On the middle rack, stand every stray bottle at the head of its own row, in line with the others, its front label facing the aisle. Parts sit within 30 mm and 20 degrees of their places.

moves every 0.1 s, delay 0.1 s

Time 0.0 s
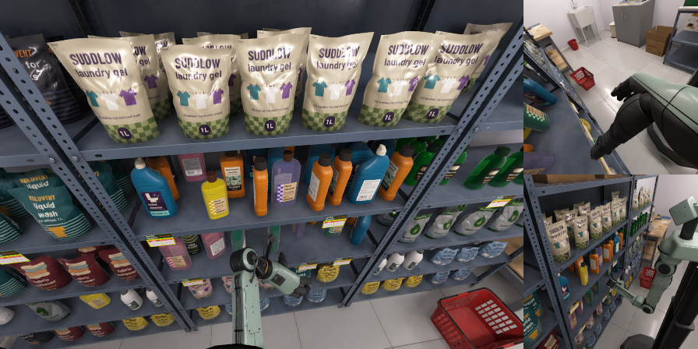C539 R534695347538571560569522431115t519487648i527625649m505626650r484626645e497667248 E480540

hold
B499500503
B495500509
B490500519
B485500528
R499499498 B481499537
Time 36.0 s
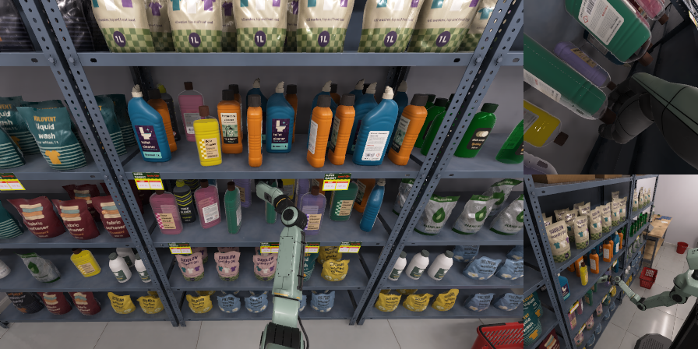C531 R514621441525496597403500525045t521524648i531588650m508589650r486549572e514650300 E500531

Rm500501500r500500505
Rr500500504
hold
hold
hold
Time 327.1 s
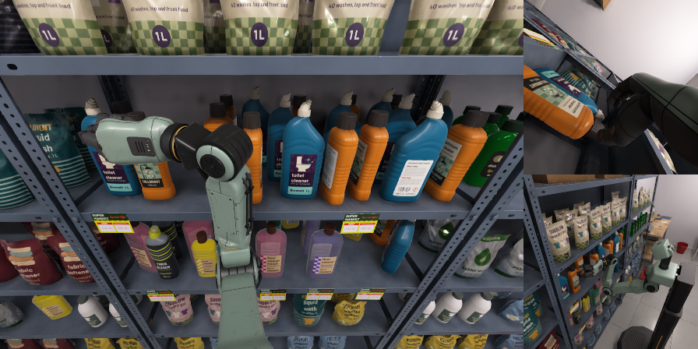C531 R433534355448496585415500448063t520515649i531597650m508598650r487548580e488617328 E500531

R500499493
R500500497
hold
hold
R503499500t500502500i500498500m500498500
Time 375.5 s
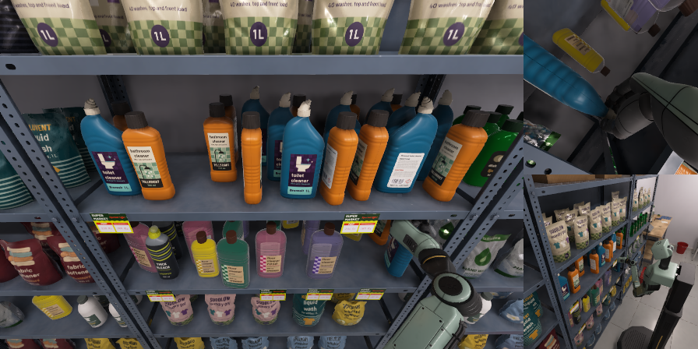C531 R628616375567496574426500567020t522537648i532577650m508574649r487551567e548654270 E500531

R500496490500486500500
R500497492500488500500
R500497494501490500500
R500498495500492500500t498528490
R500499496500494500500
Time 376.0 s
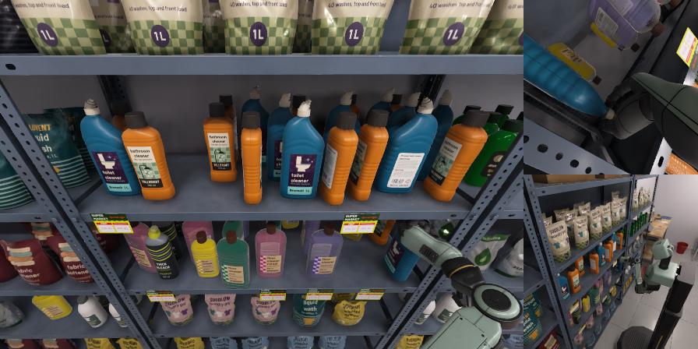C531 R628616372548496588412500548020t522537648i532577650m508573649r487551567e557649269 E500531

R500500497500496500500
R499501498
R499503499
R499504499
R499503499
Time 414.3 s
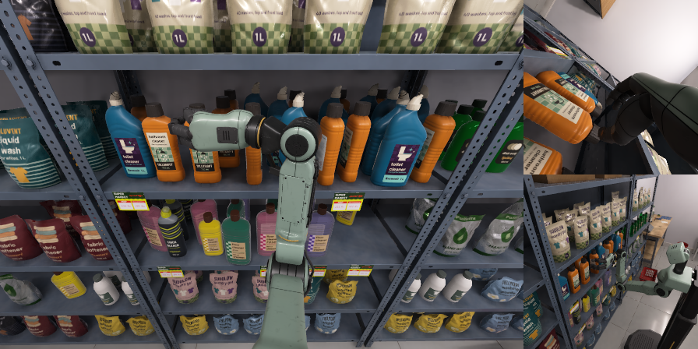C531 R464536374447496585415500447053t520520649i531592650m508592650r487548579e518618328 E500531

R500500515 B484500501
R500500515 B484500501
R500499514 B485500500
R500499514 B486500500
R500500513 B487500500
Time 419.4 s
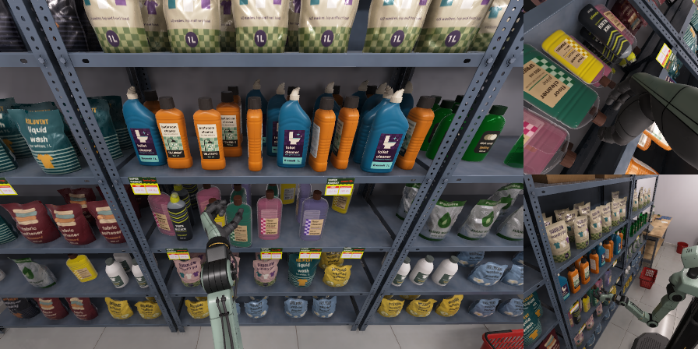C531 R475621394547496588412500547053t520520649i531592650m508592650r487548580e496668262 E500531

R509500520500501500500t500507500i499493500m500493500
R507499515t500510500i500490500m500490500
R505500509500501500500t500511500i500489500m500489500
R502500505t500510500i500489500m500489500
Rt500509500i500495500m500499500
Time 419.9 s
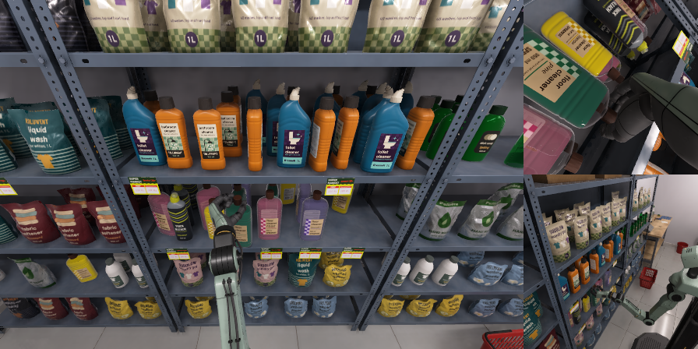C531 R479621404549496587413500549033t520530649i531582650m508582650r487548580e495666270 E500531

R501500500t500502499i500498499m500499499
Rt501513496i499494498m499494497r500500497
Rt502522492i498487496m499487495r500500496
Rt502524492i498486496m499487495
Rt503525492i498484496m500485495r500500497
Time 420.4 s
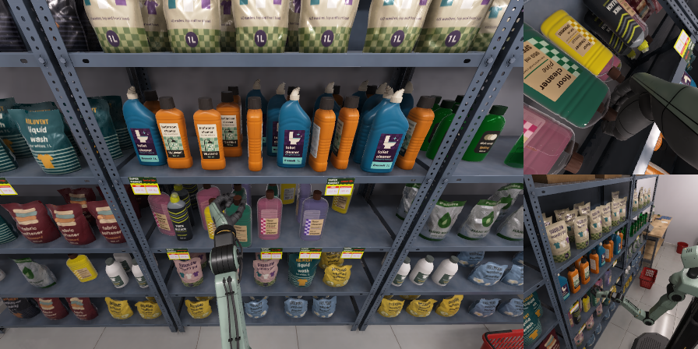C531 R479621404549496587413500549025t520535648i531579650m508580649r487549577e495666270 E500531

Ri498484495r500500497
R500498500t502517495i499488497m500488497r500500497
R500495500t502521493i499487496m499488495r500501497
R501492500t501520494i499488497m499489496r500501497
R502491498t501522493i498487496m499488495r500501497
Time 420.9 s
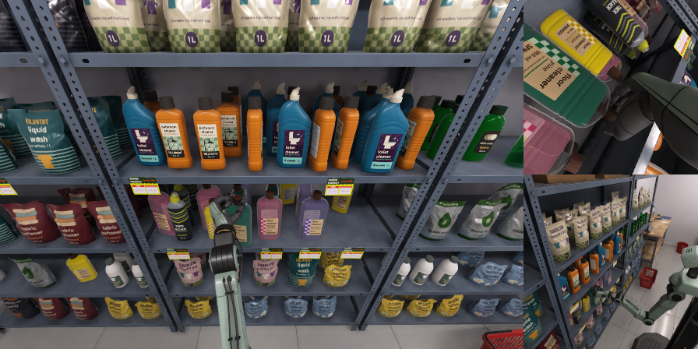C531 R479621404550496587413500550024t521534648i531578650m509578650r487549572e495666270 E500531

R505490495t500525492i497486496m499487495r500501497
R509492492t500526491i497485495
R515493488500501500500t499526491r500501498
R520495485r500502499
R525496482501501500500
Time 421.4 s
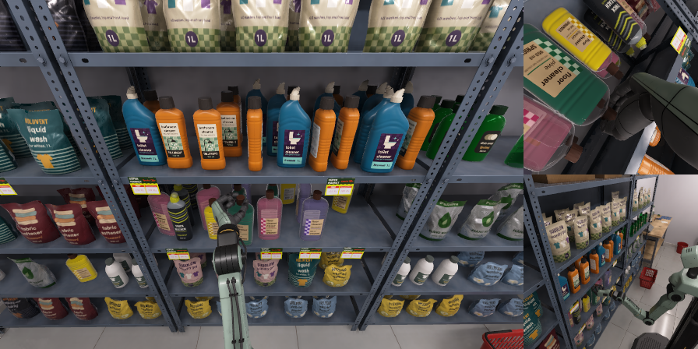C531 R484618401550497587413500550024t522535648i531578650m508577649r487551568e496666269 E500531

R531497479
R537497477
R542497477500501500500
R546498479t498526491
R548498481500500500500
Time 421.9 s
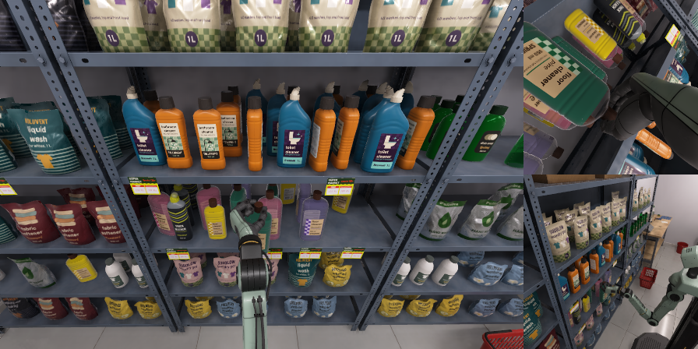C531 R502618390550496586414500550024t522535648i531578650m508577649r487552568e502669258 E500531

R549498484500499500500
R551498488501499500500
R552498491501499500500
R553498494500498500500
R553498497500498500500
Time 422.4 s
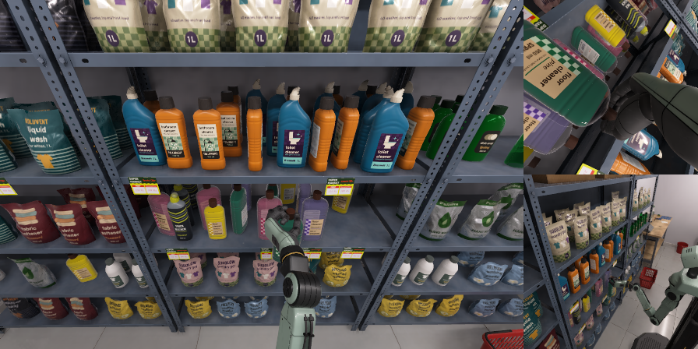C531 R529618382548496588412500548024t521535648i531578650m508578649r487552568e507670254 E500531

R553498499500498500500t497526491
R553498501500497500500
R553497502500497501500
R552497504500497501500
R551498505500497500500
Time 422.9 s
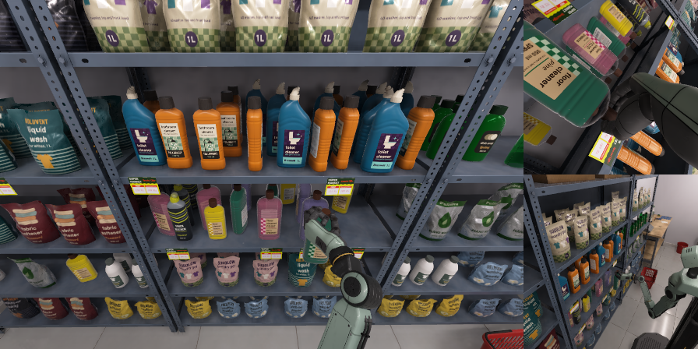C531 R559618382542496591409500542024t520535648i531578650m508578649r487552568e521666262 E500531

R551498507500498500500
R550498510500498500500
R547497513500498500500
R544497517500498500500
R539497522499498500500
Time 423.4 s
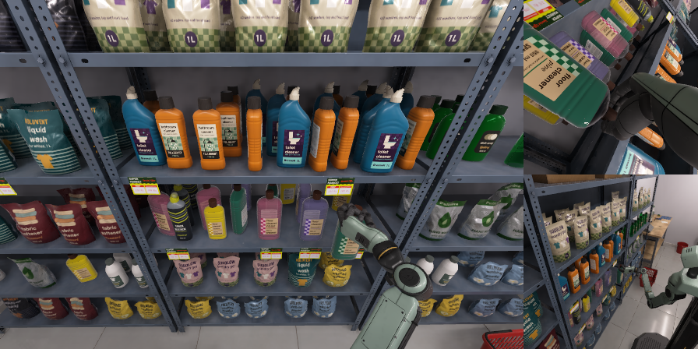C531 R587618387537496593407500537024t520535648i531577650m508578650r487552568e539658273 E500531

R533498527499499500500
R526498531500500500500
R518498536500500500500
R511497541
R504497543
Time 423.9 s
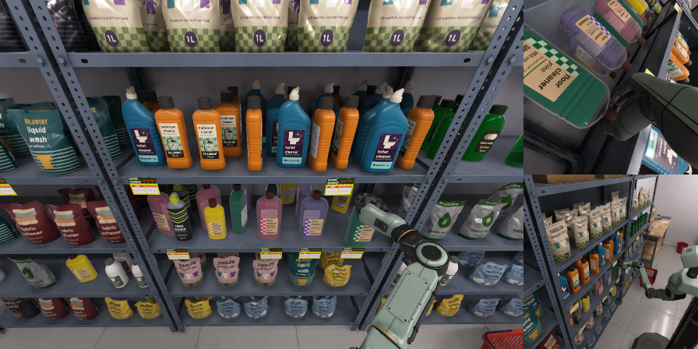C531 R605618403534496594406500534024t520535648i531577650m508578650r487552568e554644285 E500531

R498497543
R493497541500501500500
R491497537500502500500
R490497532
R490497525
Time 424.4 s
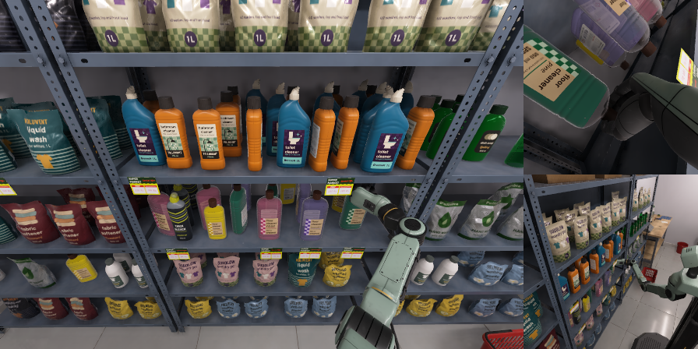C531 R605618427535496594406500535024t520535648i531578650m508578649r487552568e557630299 E500531

R491497519
R493498512
R495500506500501500500
R497502503
R498503500
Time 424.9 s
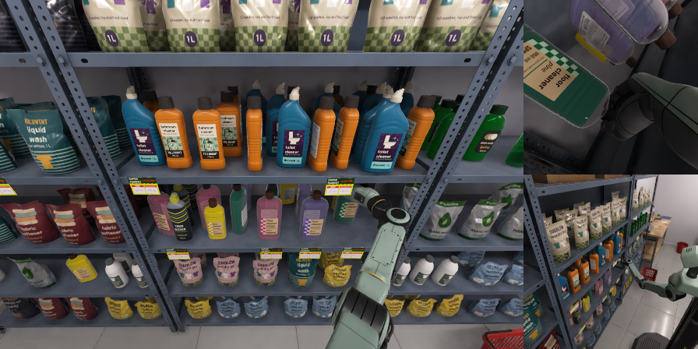C531 R602619436536496593407500536024t520535648i531578650m508578649r487552568e556625305 E500531

R499502499
R500502499
R499502499t499513496i499493498m500493497
Rt501500500i500499500m500499500
Rt500499500i500501500m500501500
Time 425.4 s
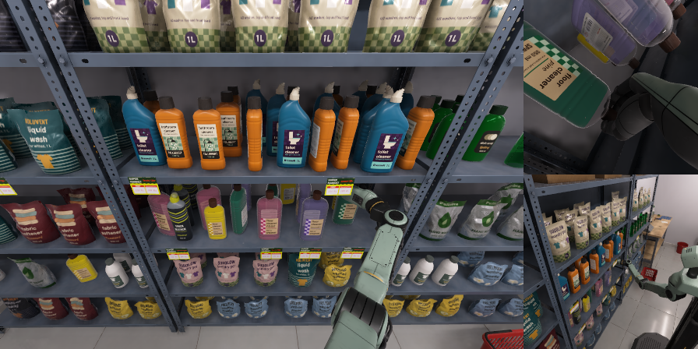C531 R602621437536495593407500536024t519534648i531578650m508578650r487552568e556625306 E500531

hold
Rt499500500i500501500m500501500
Rt500499500
Rt500496500i500503500m500503500
Rt500497500
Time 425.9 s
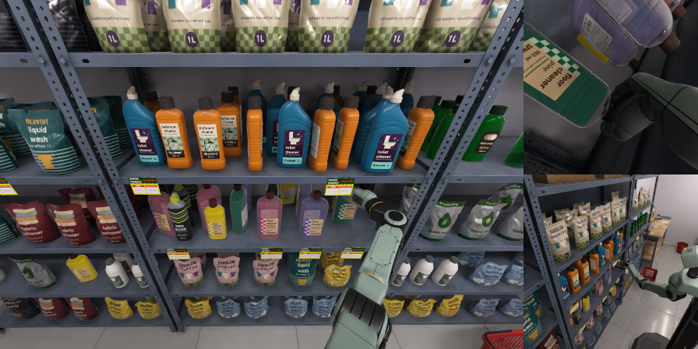C531 R602621437536496593407500536029t520532648i531580650m508581650r487552568e556625306 E500531

R501501500i500503499m500503499
hold
Rt500497500i500504499m500504499r500498503
Rt500493500i500508500m499507500r500497507
Rt500491500i500511500m500508500r500497508
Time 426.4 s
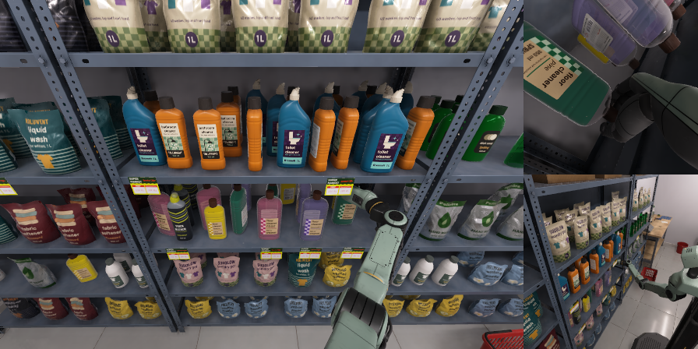C531 R602621437536496593407500536037t520529648i531585649m509585649r487552568e556625306 E500531

Ri500506501m500505501r500498507
Ri500501501r500499505
hold
Rm500499500r500500502
hold
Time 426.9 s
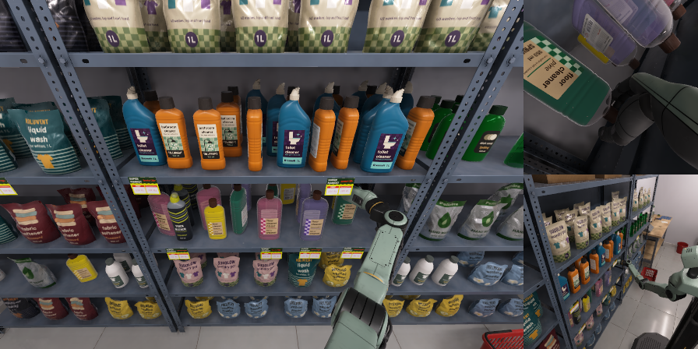C531 R602621437536496593407500536053t519521648i531593650m508593650r487548579e556625306 E500531

hold
R499500497
R497500493500499500500
R496500487
R497501482500498500500
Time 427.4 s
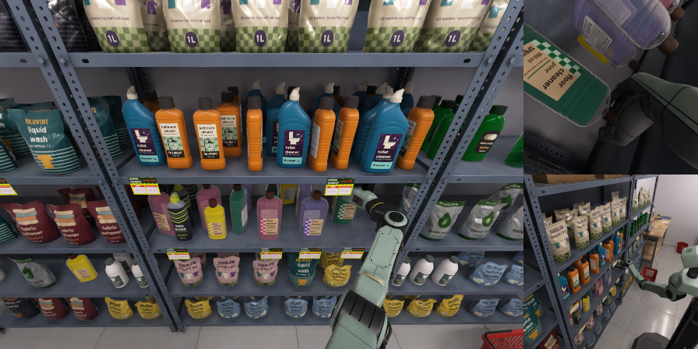C531 R601621435536496593407500536053t519520648i531592650m508592650r487548579e555627305 E500531

R501501478500498499500
R505500476500498500500
R511500478500498500500
R514499481
R511499487500499500500
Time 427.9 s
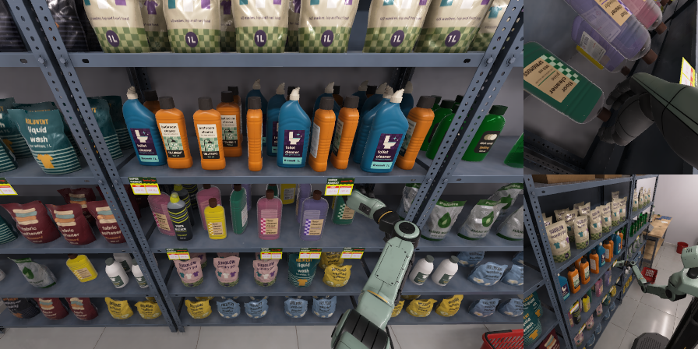C531 R603622424533496594406500533053t519520648i531592650m508592650r487548579e556634297 E500531

R506500493
hold
hold
hold
R501499497
R502499493
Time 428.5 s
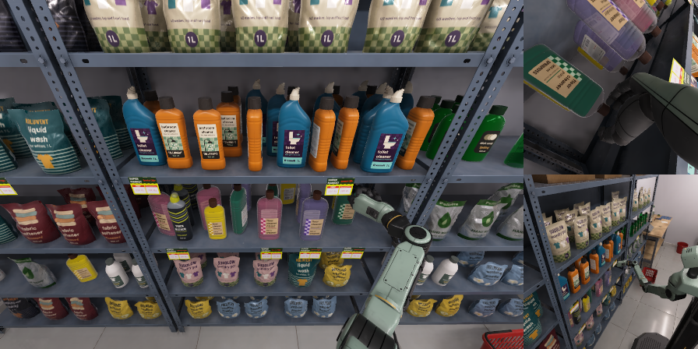C531 R606622420532496595405500532053t519520648i531592650m508592650r487548579e558634296 E500531

R504500485500499500500
R505500477
R508499467
R510500460500499500500
R511500456
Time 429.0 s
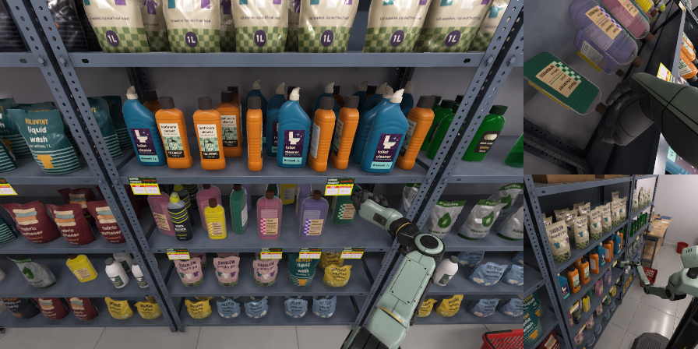C531 R609621409531496595405500531053t520520648i531592650m508592650r487548579e558638289 E500531

R512501455501498500500
R511502454
R511502454500499500500
R511502455500499500500
R510502458
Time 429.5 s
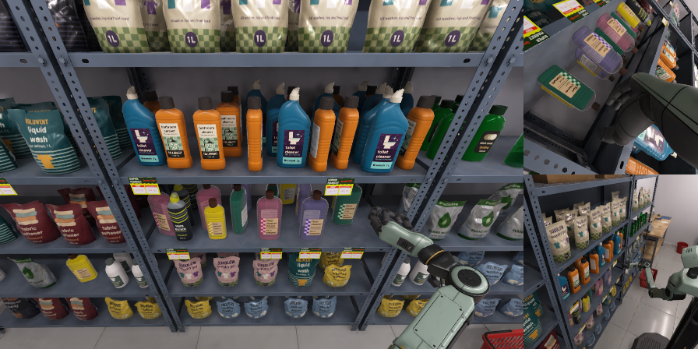C531 R615622384529496596404500529053t520520648i531592650m508592650r487548579e559646276 E500531

R509502465500499500500
R507501473
R504500483500499500500
R502500492
R501500497
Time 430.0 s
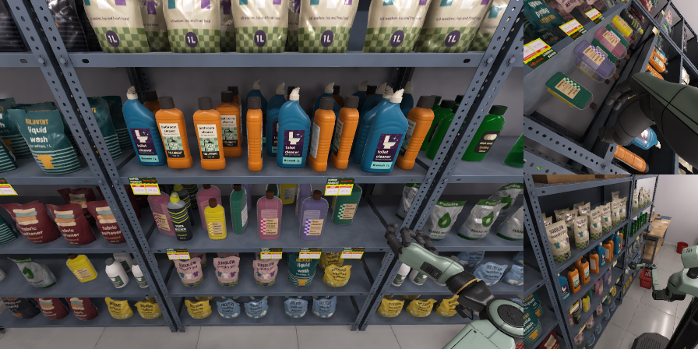C531 R619623366528496596404500528053t520520648i531592650m508592650r487548579e560648267 E500531

hold
hold
hold
hold
hold
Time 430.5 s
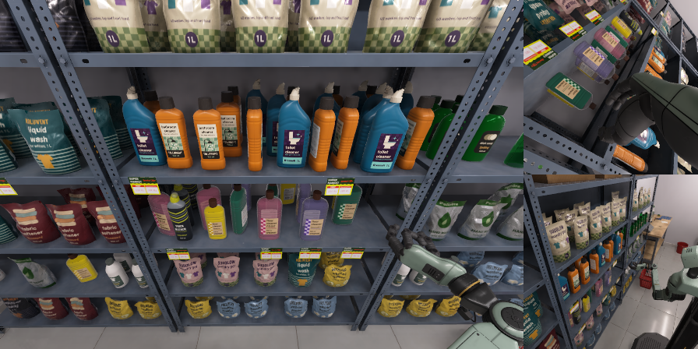C531 R619623366528496596404500528053t520520648i531592650m508592650r487548579e560648267 E500531

hold
hold
hold
hold
hold
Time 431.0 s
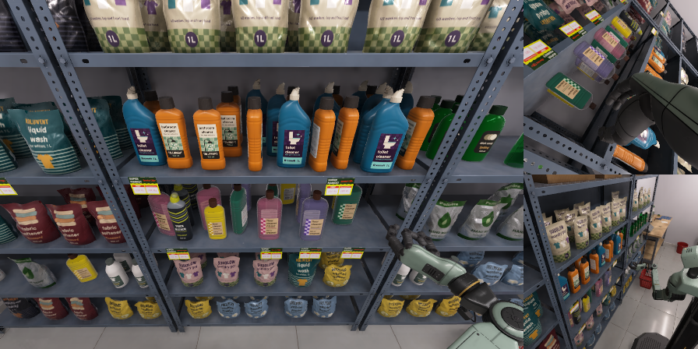C531 R619623366528496596404500528053t520520648i531592650m508592650r487548579e560648267 E500531

done
